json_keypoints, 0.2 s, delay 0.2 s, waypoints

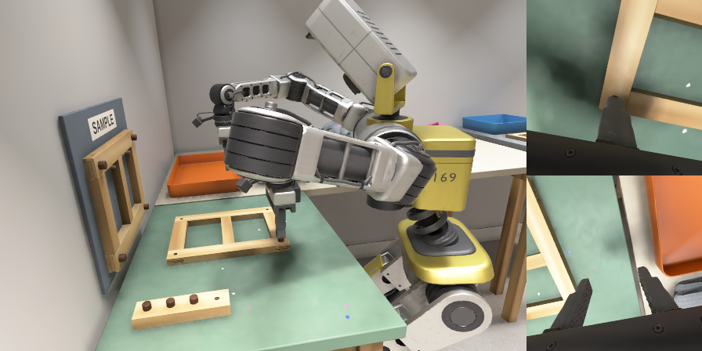R 484 -115 131, 0 0 -100, 35 -94 0, 60. L 282 139 41, 1 0 -100, 36 -93 0, 0. Base. Camera 166 802 408, 21 -92 -32, -98 -21 -5
{"right": {"points": [483.6, -115.2, 250.7, 469.7, -77.4, 130.7, 497.6, -152.6, 130.6]}, "left": {"points": [281.9, 138.2, 160.6, 286.1, 129.3, 40.6, 278.9, 148.0, 40.6]}, "base": [0.0, 0.0, 0.000]}

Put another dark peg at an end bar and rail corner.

{"right": {"points": [484.6, -114.0, 251.0, 470.7, -76.3, 131.0, 498.5, -151.6, 131.0]}, "left": {"points": [288.1, 151.9, 181.9, 297.9, 128.0, 61.8, 279.1, 176.5, 61.9]}, "base": [0.4, 0.2, 0.001]}
